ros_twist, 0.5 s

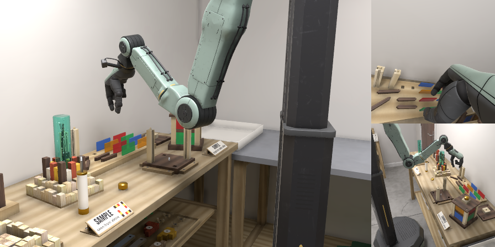R 533 -293 207, 0 0 -100, 68 -74 1, 19, tips 20 29 148, 20 83 150, 8 53 89, -13 48 79. Base. Camera -4 1083 467, 19 -96 -21, -98 -19 1

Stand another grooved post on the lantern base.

twist: {linear: {x: 0.192, y: 0.063, z: -0.024}, angular: {x: 0.00, y: 0.01, z: 0.70}}
gripper: {position: 0.020}
thumb: {thumb_x: 0.000, thumb_y: 0.000, thumb_z: 0.000}
index: {index_x: 0.000, index_y: 0.000, index_z: 0.000}
middle: {middle_x: 0.000, middle_y: 0.000, middle_z: 0.000}
ring: {ring_x: 0.000, ring_y: 0.000, ring_z: 0.000}
cmd_vel: {linear: {x: 0.000, y: 0.000}, angular: {z: 0.000}}
